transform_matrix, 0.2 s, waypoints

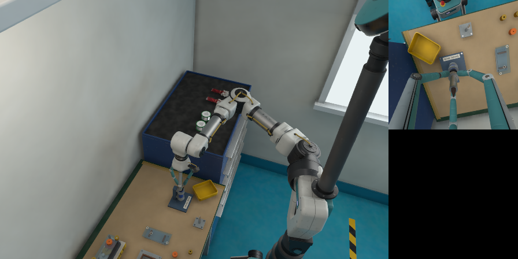R 550 -139 139, 0 0 -100, 79 61 0, 21, tips 0 -17 199, 15 9 199, -15 9 199. Camera 357 721 1340, 12 -72 -69, -98 -20 4
matrix: -0.615 0.789 -0.003 0.550 0.789 0.615 0.003 -0.139 0.005 0.000 -1.000 0.139; gripper: 0.021; thumb: 0.000 -0.017 0.199; index: 0.015 0.009 0.199; middle: -0.015 0.009 0.199

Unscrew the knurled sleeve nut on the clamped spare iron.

matrix: -0.942 0.335 -0.005 0.550 0.335 0.942 0.002 -0.140 0.006 0.000 -1.000 0.139; gripper: 0.006; thumb: 0.000 -0.004 0.195; index: -0.001 0.000 0.193; middle: 0.001 -0.002 0.193
